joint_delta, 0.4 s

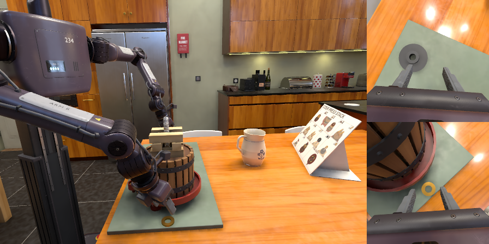R joints 65 24 -95 59 -45 8 -136, 572 -65 863, 9 45 -89, 98 -20 0, 54. L joints 79 92 -128 116 -28 -42 -36, 337 468 899, 31 33 -89, 73 -69 0, 66. Torso joints 865. Base. Camera 854 -511 1265, -41 88 -25, 91 41 -3

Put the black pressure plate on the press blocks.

R500501500500500500500500 L454493480410585560479500 B500500500
